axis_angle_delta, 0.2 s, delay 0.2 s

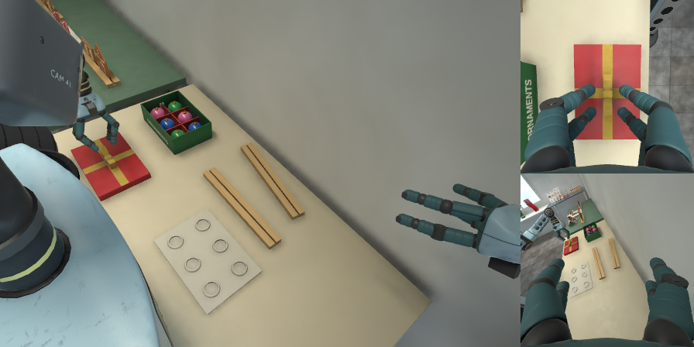R 521 -196 355, 14 88 -46, 91 -29 -30, 112, tips 19 -66 131, 19 66 131, -19 66 131, -19 -66 131. L 247 526 95, -2 -35 -94, -100 5 0, 31, tips 19 24 131, 19 -24 131, -19 -24 131, -19 23 131. Base. Camera 102 -222 743, 48 46 -75, 75 -66 7

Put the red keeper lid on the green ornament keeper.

right position: 0.0 0.0 0.0
left position: -0.1 -0.6 -1.3; gripper: 3.1; thumb: 0.0 0.1 0.0; index: 0.0 0.0 0.0; middle: 0.0 0.0 0.0; ring: 0.0 0.0 0.0
base: 0.0 0.0 0.0
